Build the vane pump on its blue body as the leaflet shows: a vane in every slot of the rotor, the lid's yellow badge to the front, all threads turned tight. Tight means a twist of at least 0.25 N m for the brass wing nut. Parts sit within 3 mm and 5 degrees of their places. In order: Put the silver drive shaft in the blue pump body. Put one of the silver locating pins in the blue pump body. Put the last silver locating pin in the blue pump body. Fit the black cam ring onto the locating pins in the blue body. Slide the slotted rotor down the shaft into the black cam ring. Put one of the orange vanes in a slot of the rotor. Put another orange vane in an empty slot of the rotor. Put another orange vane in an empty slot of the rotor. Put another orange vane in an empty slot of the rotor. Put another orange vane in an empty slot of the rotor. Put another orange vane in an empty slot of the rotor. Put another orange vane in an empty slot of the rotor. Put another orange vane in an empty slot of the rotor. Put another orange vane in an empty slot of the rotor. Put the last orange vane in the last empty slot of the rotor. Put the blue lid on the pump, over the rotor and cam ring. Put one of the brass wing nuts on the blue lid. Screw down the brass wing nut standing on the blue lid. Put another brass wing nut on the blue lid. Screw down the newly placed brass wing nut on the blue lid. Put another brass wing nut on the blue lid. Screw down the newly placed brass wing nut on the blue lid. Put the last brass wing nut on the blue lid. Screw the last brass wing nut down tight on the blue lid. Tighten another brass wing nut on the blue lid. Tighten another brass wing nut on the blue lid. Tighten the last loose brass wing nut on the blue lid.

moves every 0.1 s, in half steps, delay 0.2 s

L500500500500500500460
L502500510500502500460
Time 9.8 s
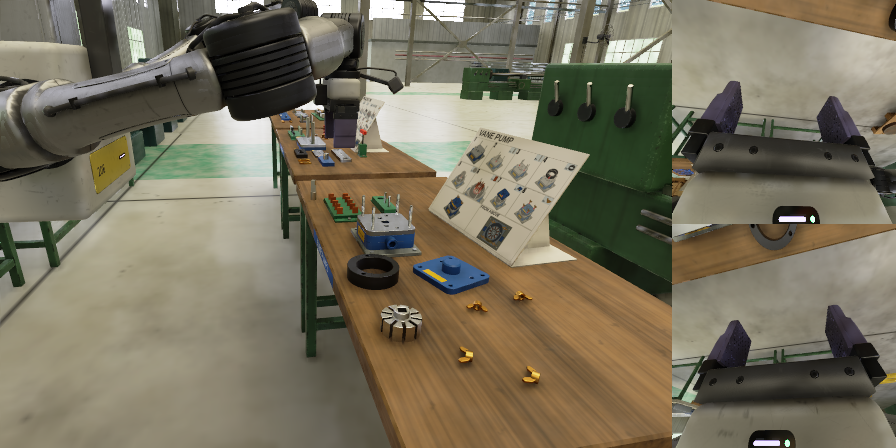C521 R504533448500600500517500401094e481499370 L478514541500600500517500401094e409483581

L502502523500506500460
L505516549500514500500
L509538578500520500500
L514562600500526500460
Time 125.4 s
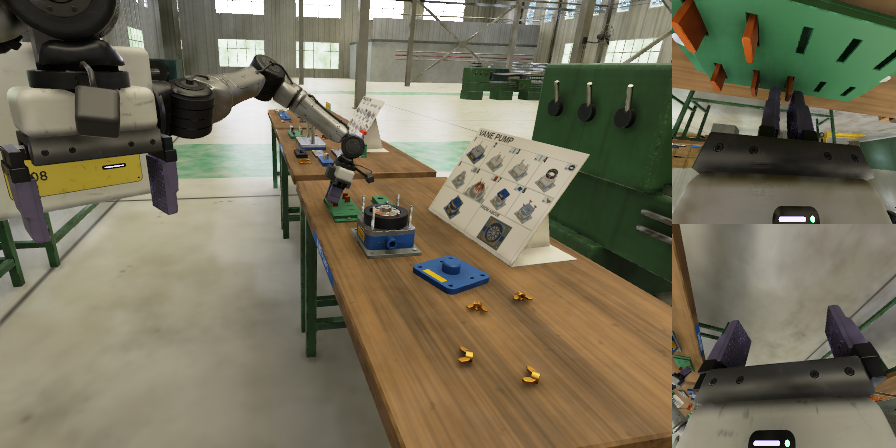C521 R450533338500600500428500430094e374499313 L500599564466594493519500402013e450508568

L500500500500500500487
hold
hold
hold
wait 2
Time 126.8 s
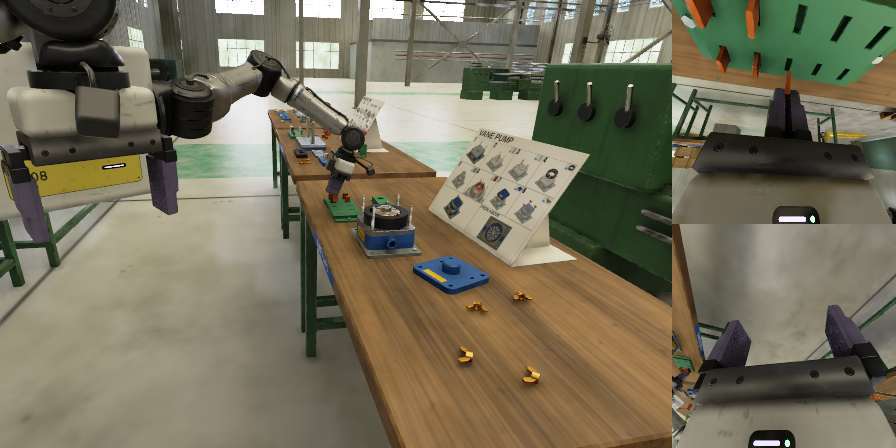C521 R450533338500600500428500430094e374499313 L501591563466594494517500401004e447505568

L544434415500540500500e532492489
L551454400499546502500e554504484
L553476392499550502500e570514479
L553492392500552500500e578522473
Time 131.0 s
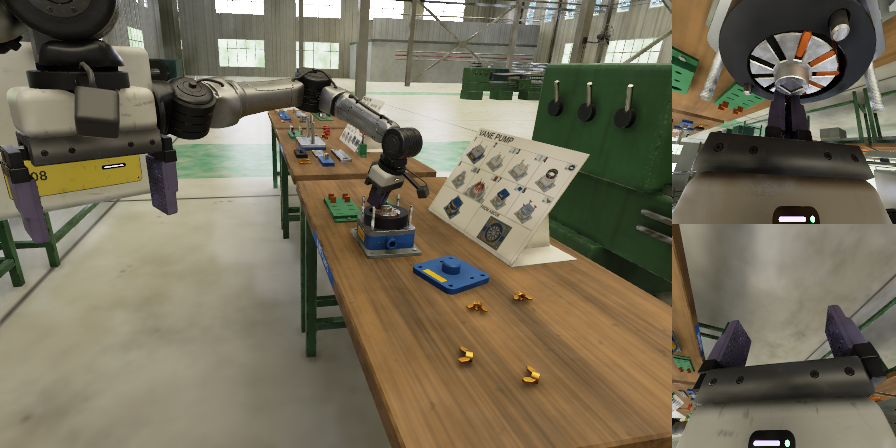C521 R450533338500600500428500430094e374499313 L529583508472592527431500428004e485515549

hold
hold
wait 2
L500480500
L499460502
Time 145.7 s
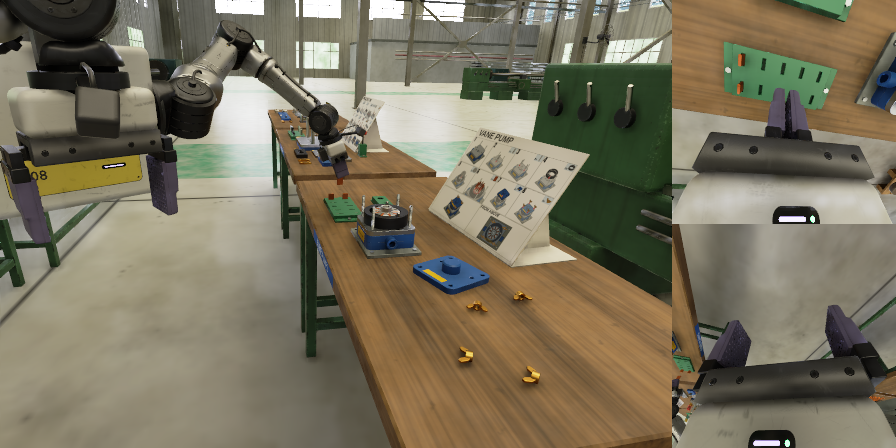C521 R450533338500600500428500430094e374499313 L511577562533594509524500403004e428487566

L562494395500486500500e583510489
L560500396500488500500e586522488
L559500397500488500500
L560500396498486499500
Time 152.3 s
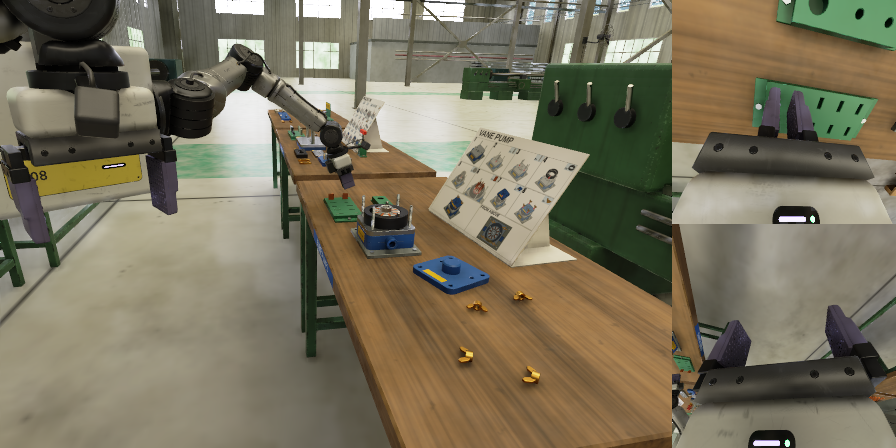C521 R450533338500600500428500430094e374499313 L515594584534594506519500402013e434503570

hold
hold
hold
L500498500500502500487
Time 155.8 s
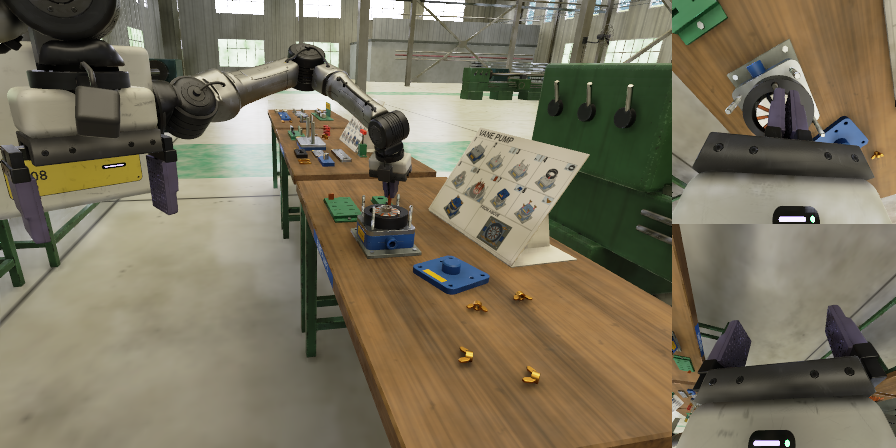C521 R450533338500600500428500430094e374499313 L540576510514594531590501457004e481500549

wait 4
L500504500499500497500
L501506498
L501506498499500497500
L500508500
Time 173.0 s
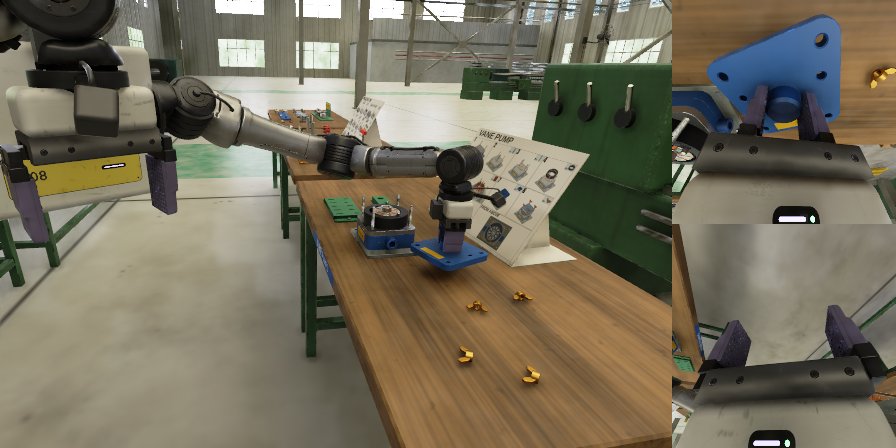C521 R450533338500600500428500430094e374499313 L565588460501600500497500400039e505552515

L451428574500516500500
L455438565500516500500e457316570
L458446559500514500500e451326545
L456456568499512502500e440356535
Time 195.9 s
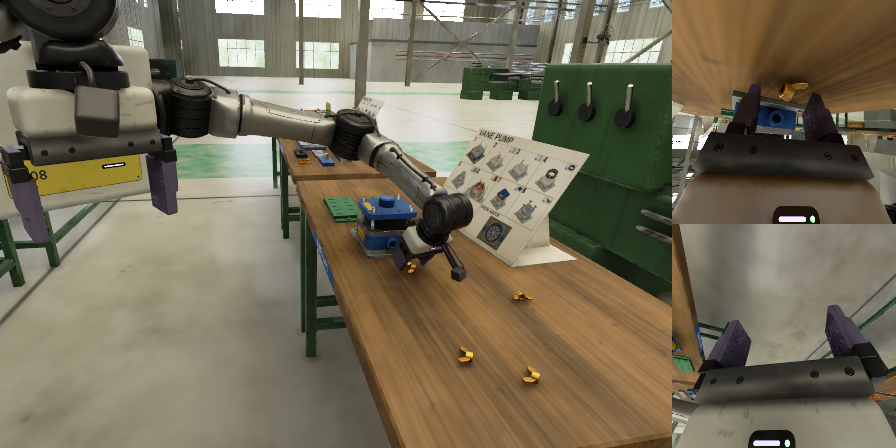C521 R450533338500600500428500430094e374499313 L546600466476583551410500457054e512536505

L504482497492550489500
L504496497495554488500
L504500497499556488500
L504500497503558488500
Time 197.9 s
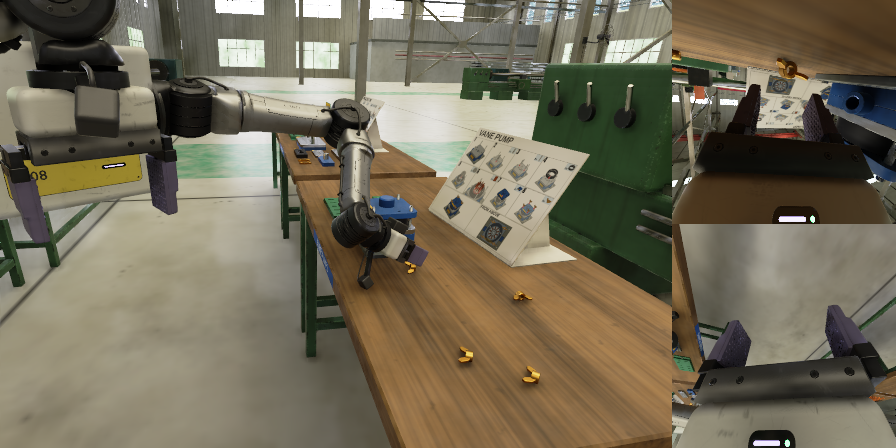C521 R450533338500600500428500430094e374499313 L548597463577550540454500589054e509533516

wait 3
L500488500499506502500
L500478500499514502500
L502484501499524502500
L503494499499534502500
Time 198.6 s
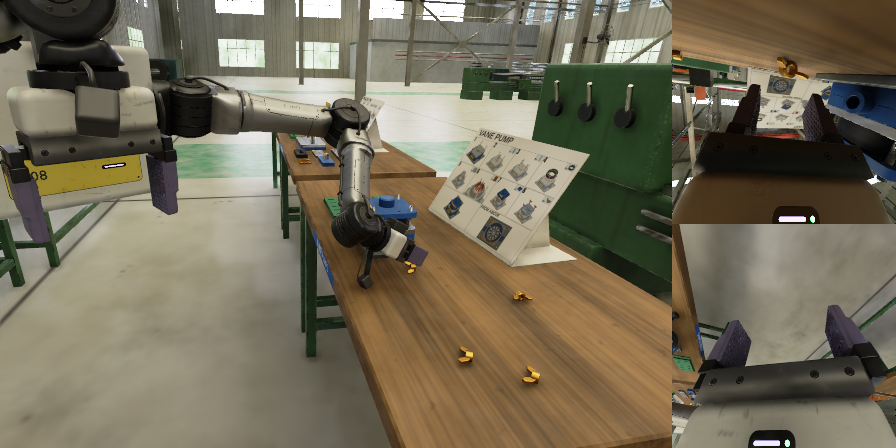C521 R450533338500600500428500430094e374499313 L548596463577551538456500590054e509533517

L501498498500538500500
L499500497500536500500
L499500497499530497500
L500502500500522496500
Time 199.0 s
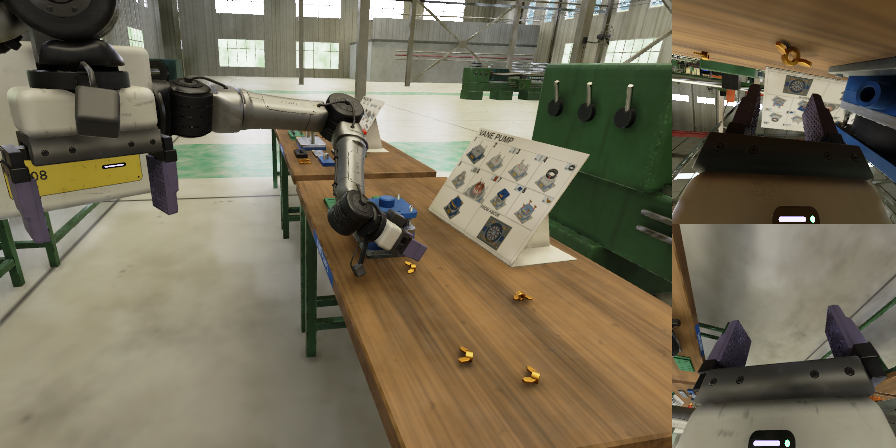C521 R450533338500600500428500430094e374499313 L549594463584551517480500598054e504530527

L498512499
L498520499
L501516498
hold
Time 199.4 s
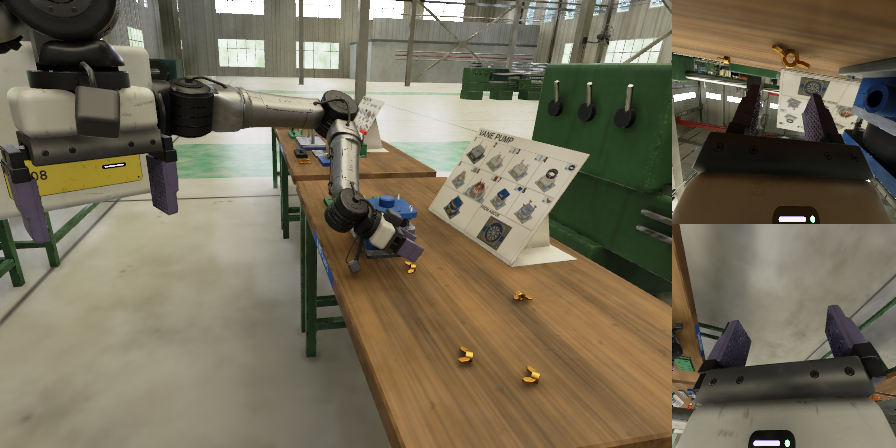C521 R450533338500600500428500430094e374499313 L548595462587550506493500600054e502530529

L499500502
hold
hold
hold
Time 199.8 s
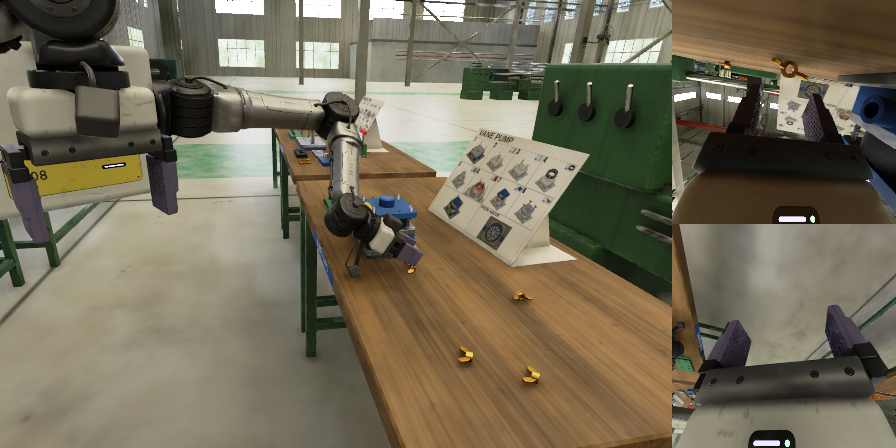C521 R450533338500600500428500430094e374499313 L548597462587550506493500600054e502530529

hold
L502504501
L500512500
L501522498
L501526498
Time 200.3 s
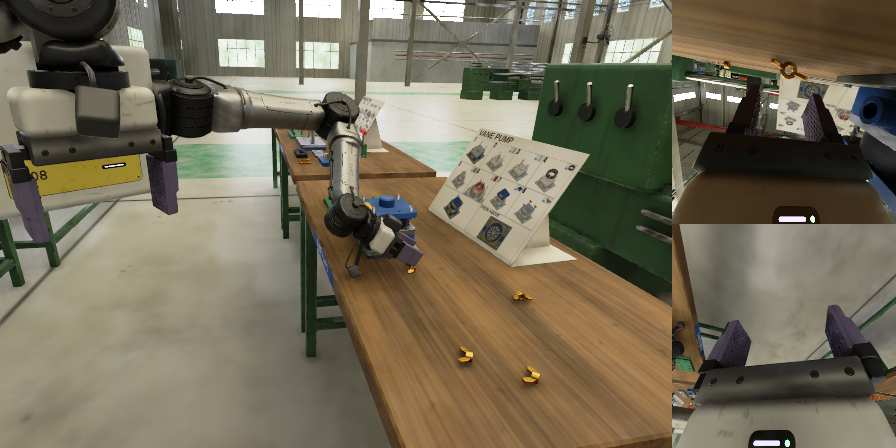C521 R450533338500600500428500430094e374499313 L548597462587550506493500600054e502530529

L499522497
L500516500
hold
hold
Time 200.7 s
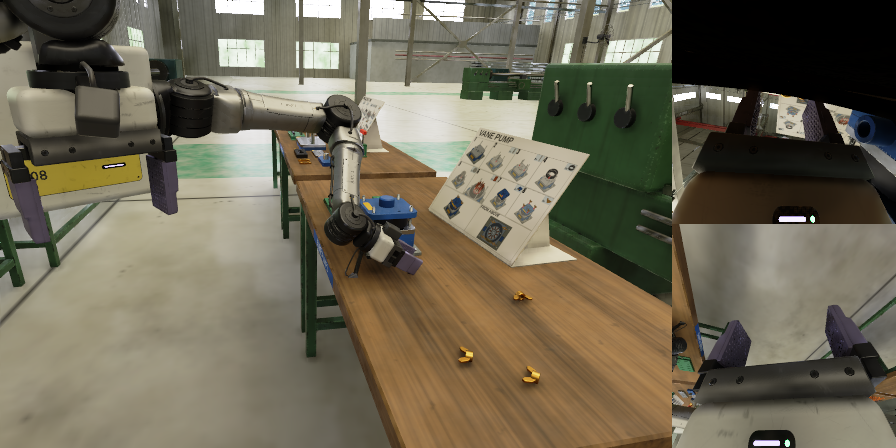C521 R450533338500600500428500430094e374499313 L548602462587550506493500600054e504532526

L498500499
L498500499500500500460
L500500500500500500460
L500500500500500500460
hold
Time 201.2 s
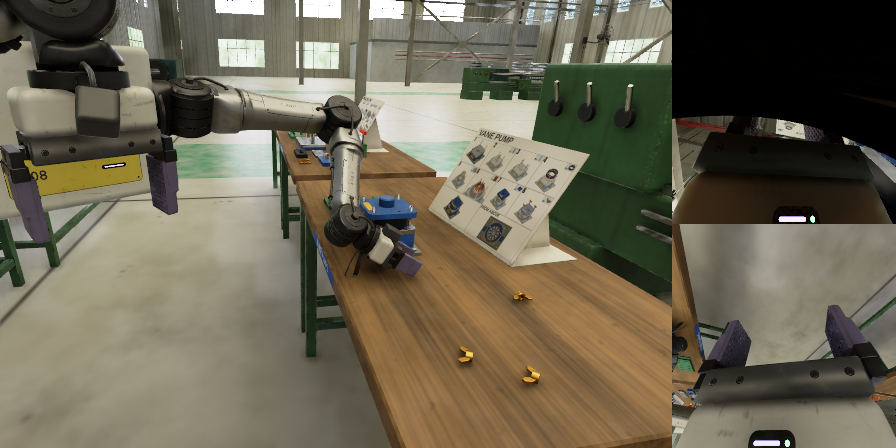C521 R450533338500600500428500430094e374499313 L548603462587550506493500600054e504532526

L500500500500500500460
L500500500500500500460
hold
hold
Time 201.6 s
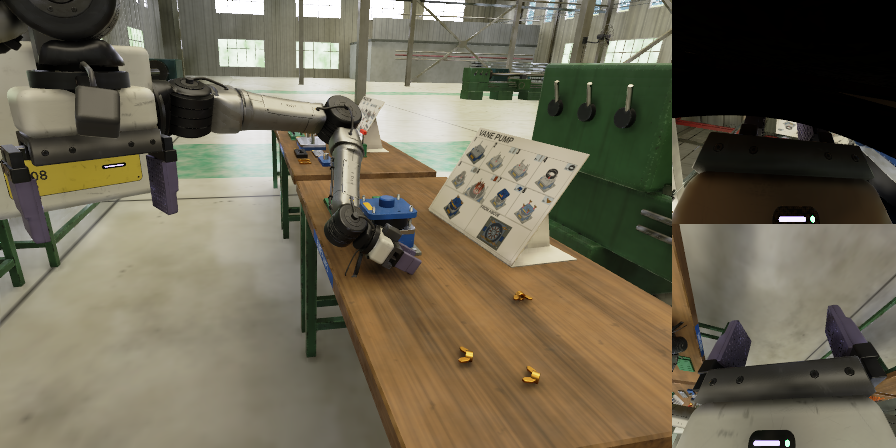C521 R450533338500600500428500430094e374499313 L549602462587550506493500600031e504532526

hold
hold
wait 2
L500492500
L499478502499500502500
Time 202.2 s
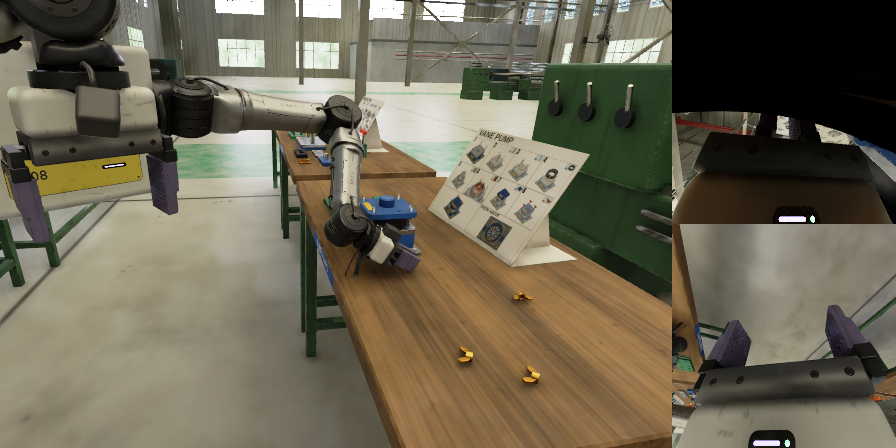C521 R450533338500600500428500430094e374499313 L549602462587550506493500600017e504532526

L502456510491498509500
L506438521483492516500
L506428534472486526500
L505426545465482534500
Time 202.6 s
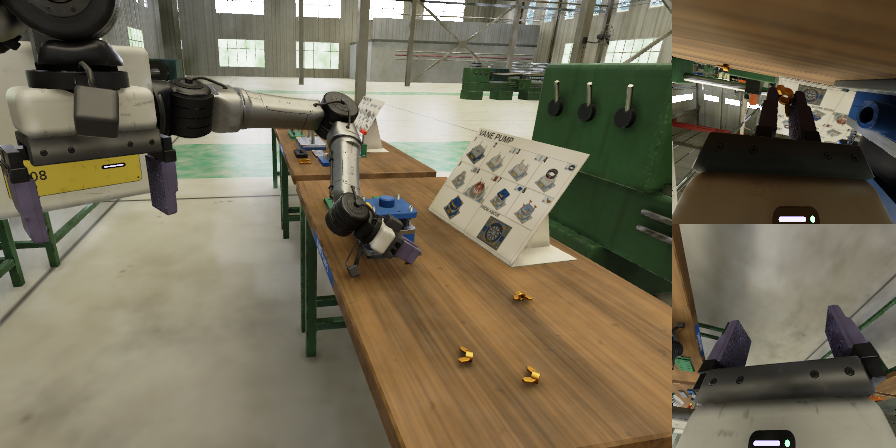C521 R450533338500600500428500430094e374499313 L549596463584554505491504600017e502530529

L507424550463478540500
L507426550463474540500
L506442547465472541500e457492543
L505460549468470542500e465500530
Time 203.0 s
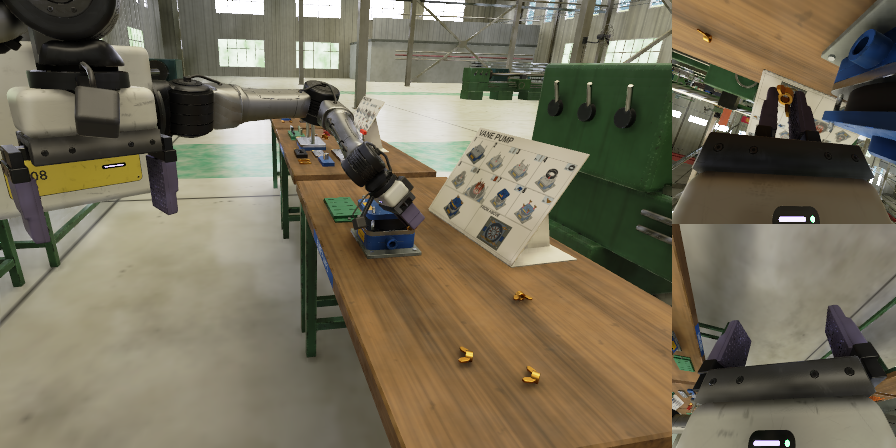C521 R450533338500600500428500430094e374499313 L550580473567575500473525593017e491523544

L503480548470470543500e475502519
L503494548472468544500e485502513
L503502548475466546500e493504505
L504504546479468543500
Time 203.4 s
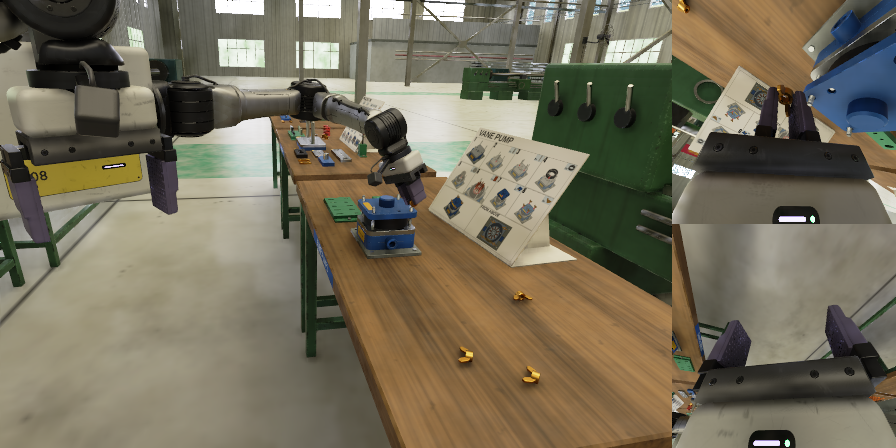C521 R450533338500600500428500430094e374499313 L551572484541591492444532577017e483522551

L503502535485474535500
L501502525492482525500
L500512513497490514500
L500522504
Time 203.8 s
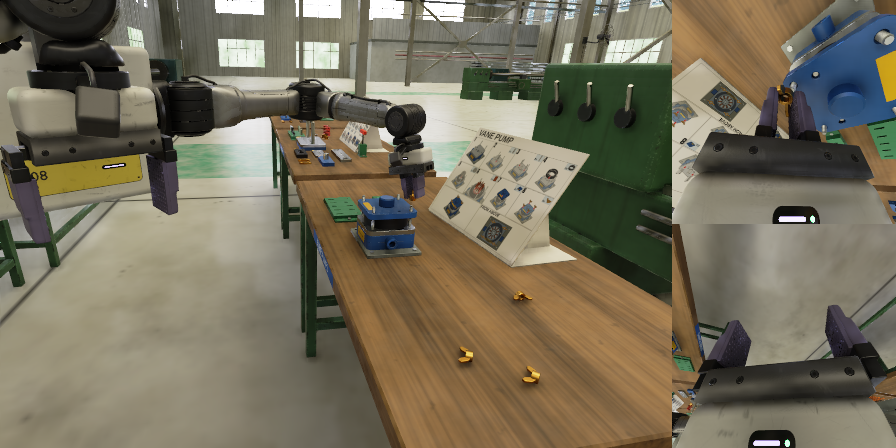C521 R450533338500600500428500430094e374499313 L552573493516598485421522558017e482523552

L500516500
L500506500
hold
hold
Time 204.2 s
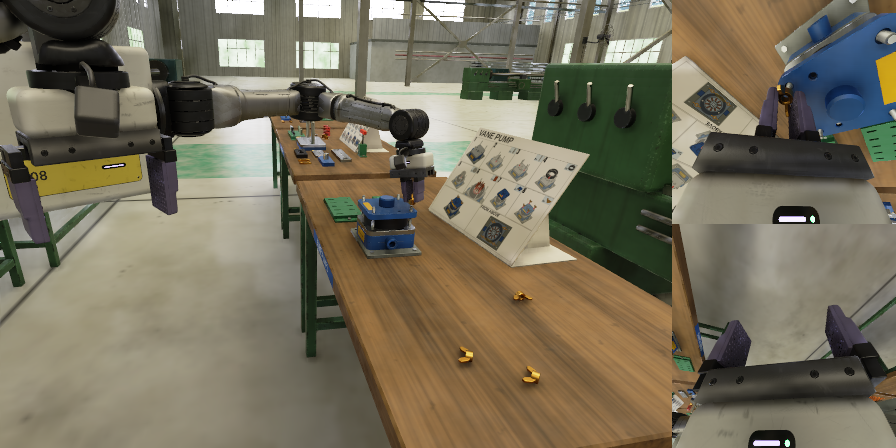C521 R450533338500600500428500430094e374499313 L552576494512598485419519556017e482522552

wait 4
L500502500496500503500
L498504499
L498506499498500504500
L500508500
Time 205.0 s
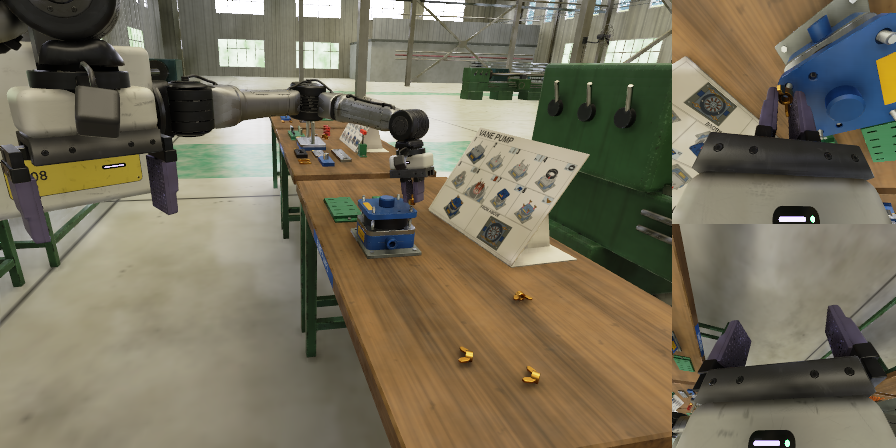C521 R450533338500600500428500430094e374499313 L552576494512598484419519555017e482522552

L500508500
L500510500
L500512500
L501508498
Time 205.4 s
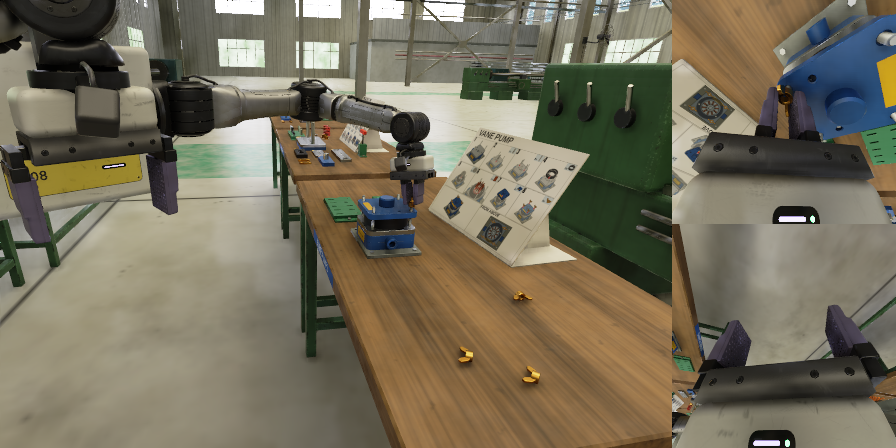C521 R450533338500600500428500430094e374499313 L551577494510598483419518555017e483522551

L500504500
L501502498
hold
L500500500
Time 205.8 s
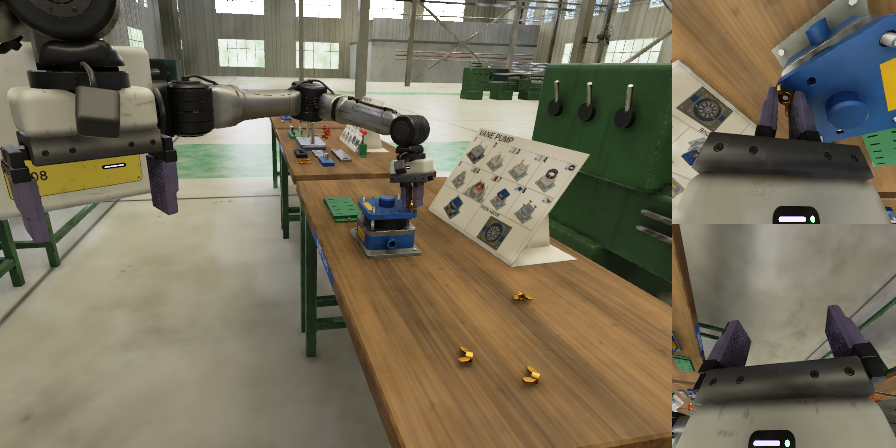C521 R450533338500600500428500430094e374499313 L551579494510598483419518555017e483522551

hold
L501500498
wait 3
L501500498500500500515
hold
hold
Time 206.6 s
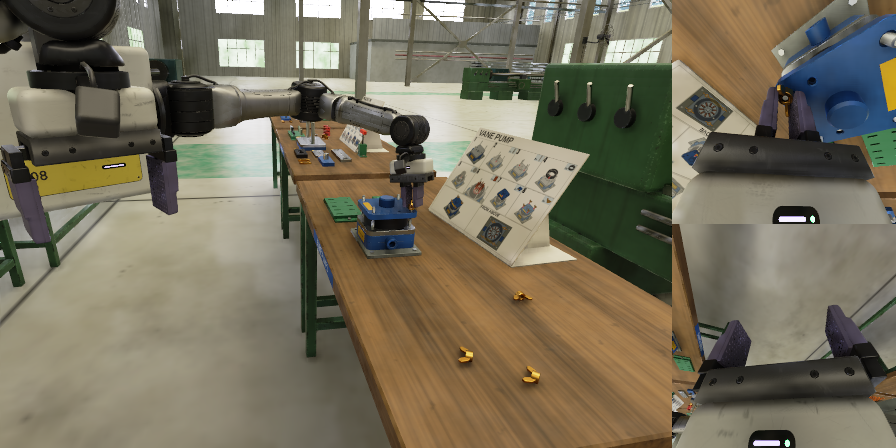C521 R450533338500600500428500430094e374499313 L551579494510598483419518555017e483522551

hold
hold
hold
hold
hold
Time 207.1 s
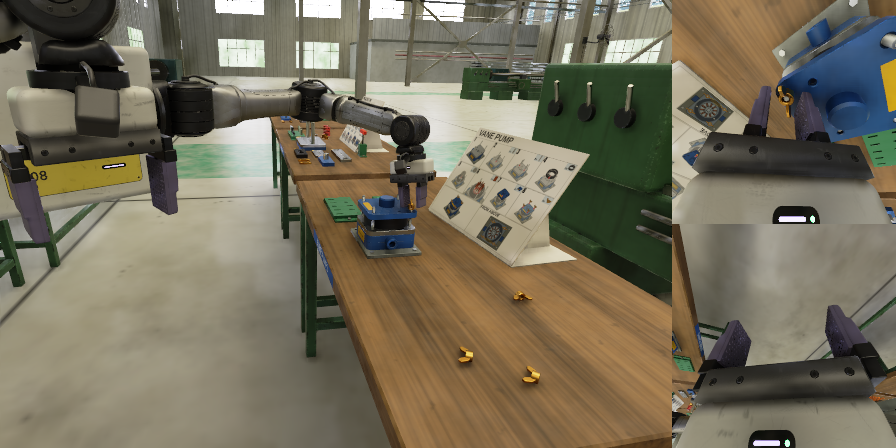C521 R450533338500600500428500430094e374499313 L551579493510598483419518555032e483522551

L500480500
L500460500500500500468
L506460496505498503500
L512474493514498507500
L520494487521498512500
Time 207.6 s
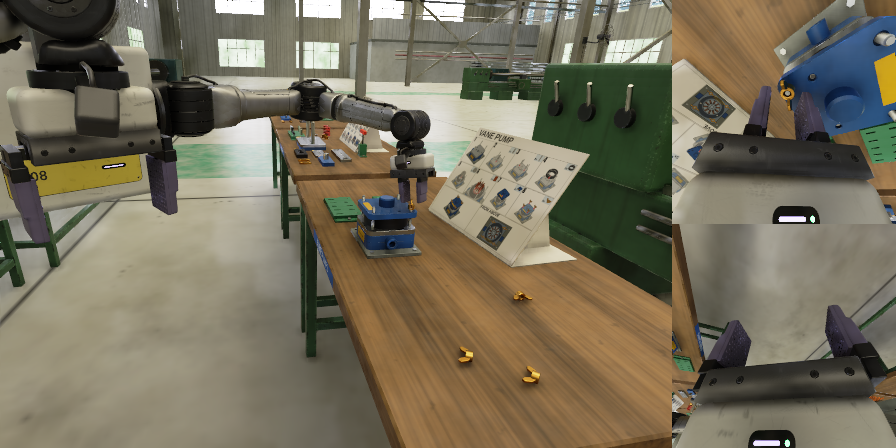C521 R450533338500600500428500430094e374499313 L551575493510598483419518555032e483522551

L522514486524498514500
L515526492517498511500
L505528498
L499520502
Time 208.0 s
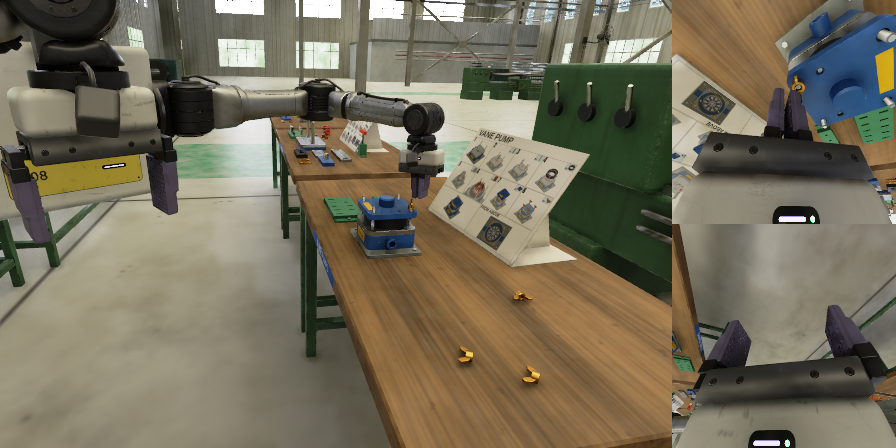C521 R450533338500600500428500430094e374499313 L556574491501600499417502555000e492522543

hold
hold
hold
L484500479
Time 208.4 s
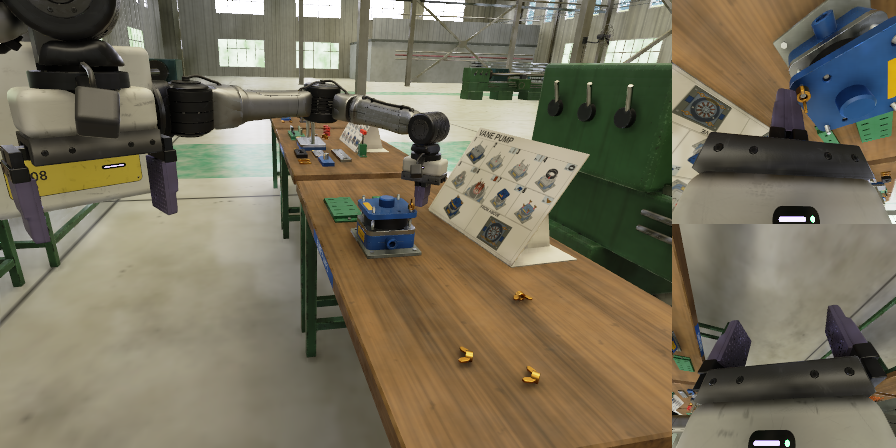C521 R450533338500600500428500430094e374499313 L556577491500600500417500555000e492522542

L467500462
L463500466500502500500
L465500485
L463500508
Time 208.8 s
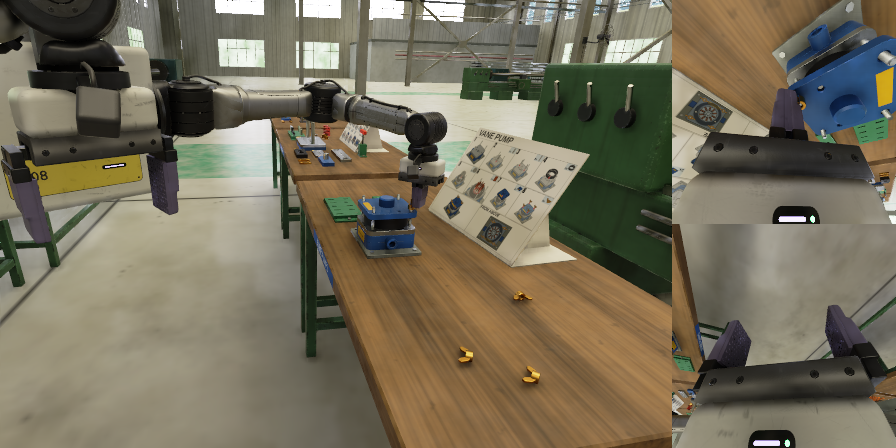C521 R450533338500600500428500430094e374499313 L551577486501600500417501555000e492522542

L462500524
L473500533
L491500540
L515500547
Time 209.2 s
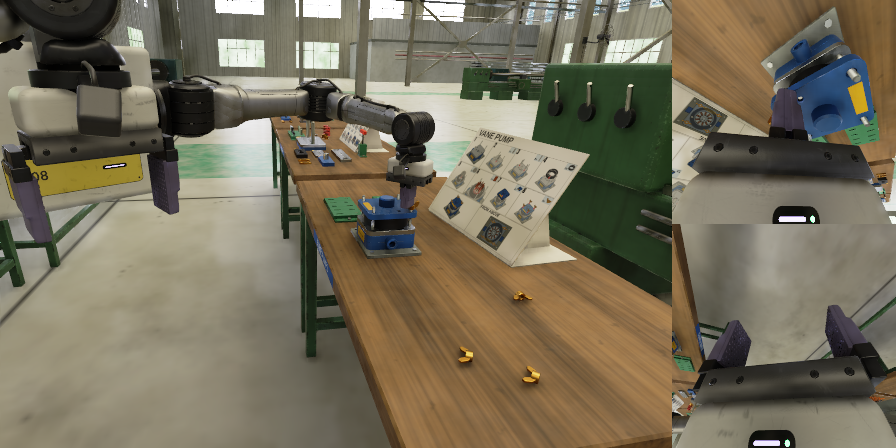C521 R450533338500600500428500430094e374499313 L544577488501600500417501556000e487521548

L530500552
L538500545
L539500526
L538500499
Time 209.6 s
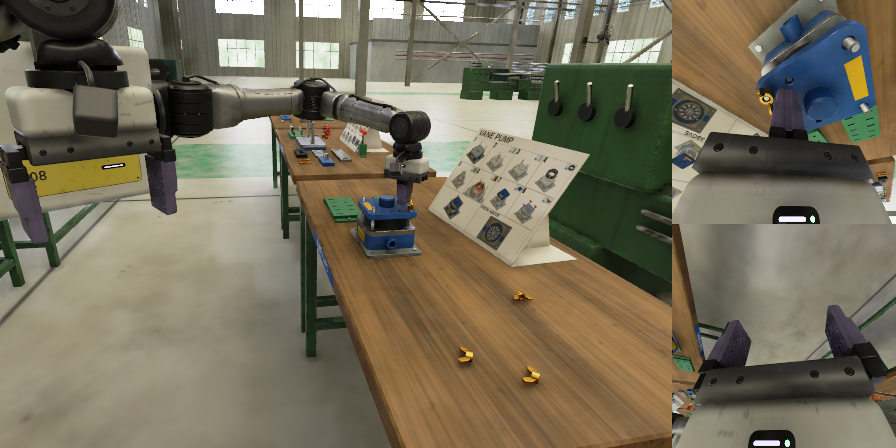C521 R450533338500600500428500430094e374499313 L546577496500600500417500556000e485521550

L540500482
L531500473
L517498466
L495500455
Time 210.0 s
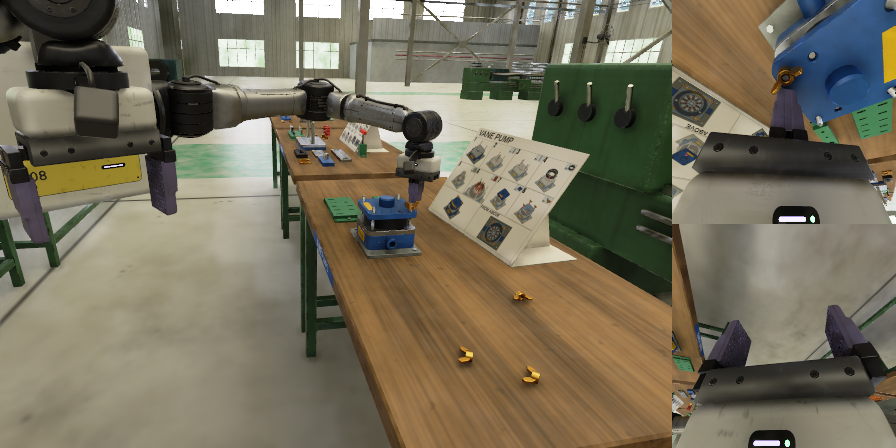C521 R450533338500600500428500430094e374499313 L554577498500600500417500556000e489522546

L476500448
L468500451
L464502465
L463502489
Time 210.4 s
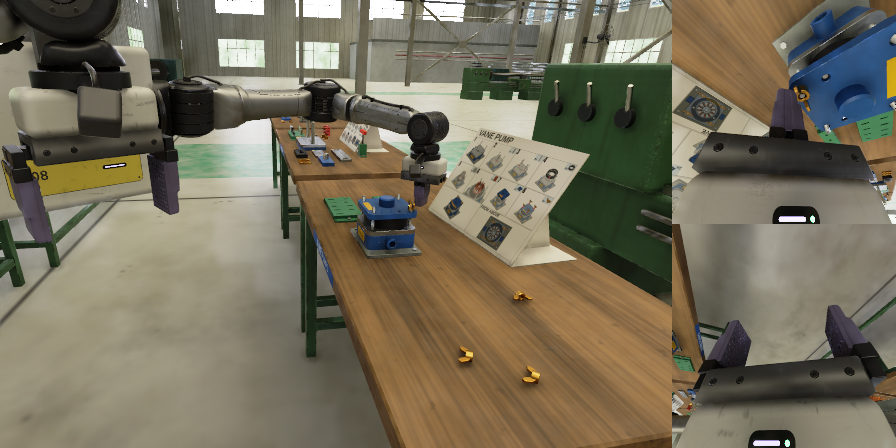C521 R450533339500600500428500430094e374499313 L554577488501600500417500556000e493522542

L463500508
L465500521e473502527
Re500502500 L472500531e472504526
L490502539
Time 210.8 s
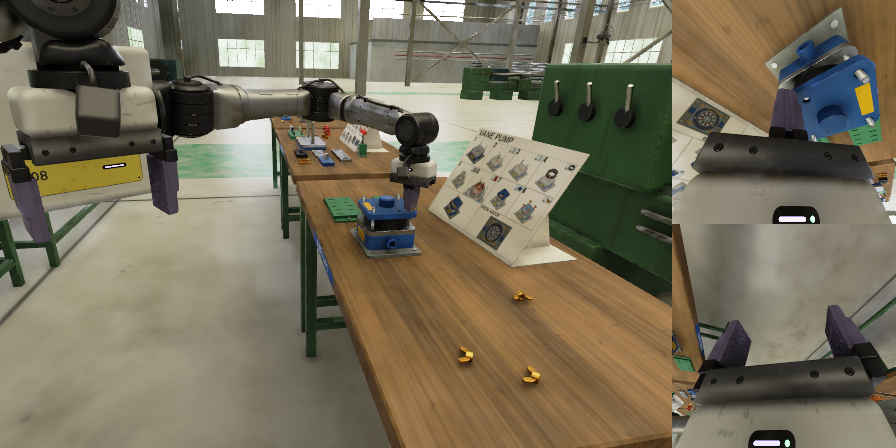C521 R451533338500600500428500430094e374499313 L547577486501600500417501556000e490522544

L509500545
L526500548
L536500549
L540500533
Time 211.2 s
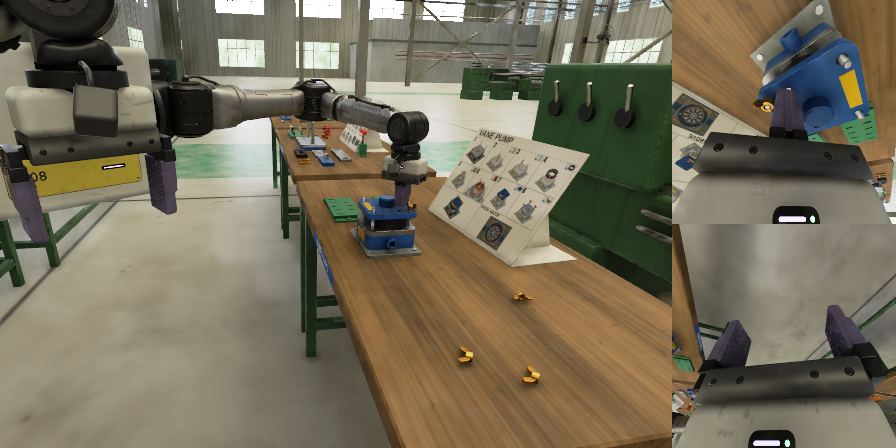C521 R450533338500600500428500430094e374499313 L545577494500600499417501556000e485522549

L537500507
L537500484
L535500473
L524500465
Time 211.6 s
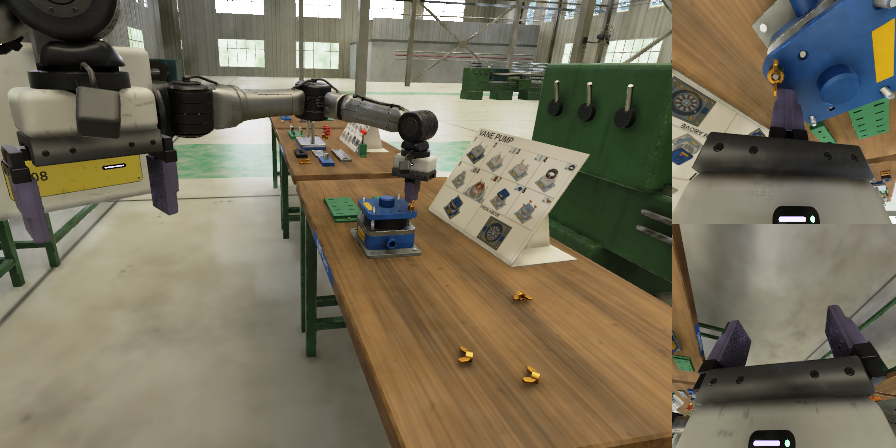C521 R450533338500600500428500430094e374499313 L552577499500600500417500556000e487522548

L504498460
L481500453
L465500448
L461500457
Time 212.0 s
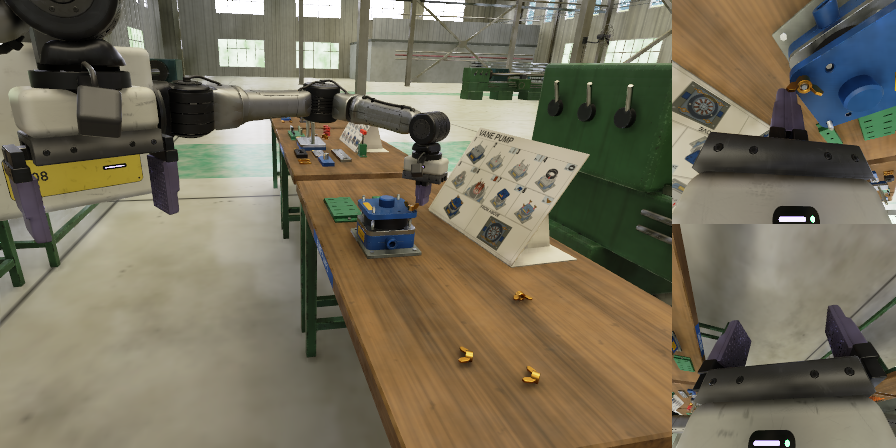C521 R451533338500600500428500430094e374499313 L556577492500600500417500556000e492522542

L463502480
L463502507
L461500521
L470500530
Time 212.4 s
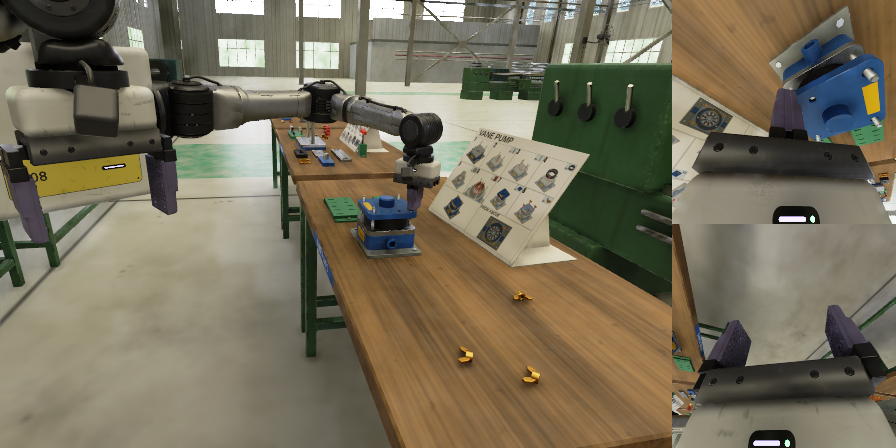C521 R450533338500600500428500431094e374499313 L549577485501600500417501556000e492522543

L486502538
L510500547
Re500498500 L527500553e488506510
L535498546
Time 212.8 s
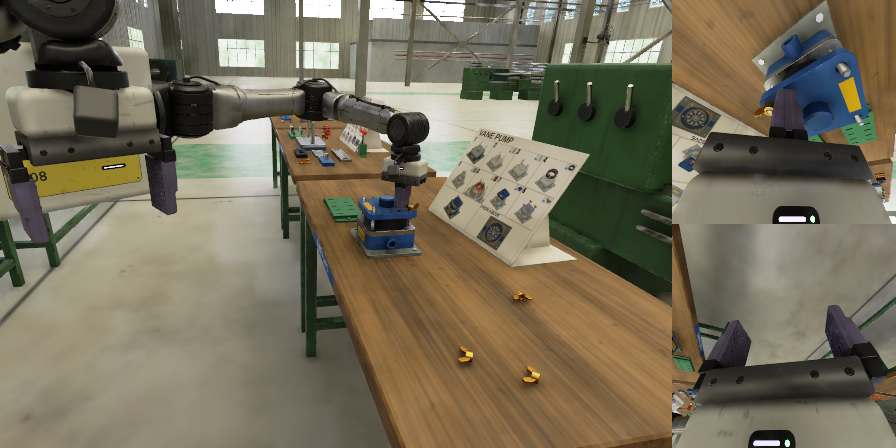C521 R450533338500600500428500430094e374499313 L544577490501600500417501556000e486521548

L537498529
L538502505
L540502486
L532500476
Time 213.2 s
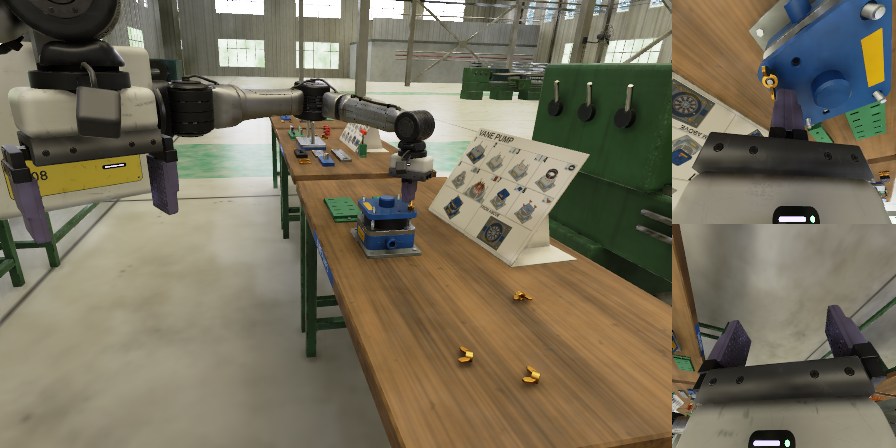C521 R450533339500600500428500430094e374499313 L550577499500600500417500556000e486522549

L523498467
L501498456
L482500451
L469502454
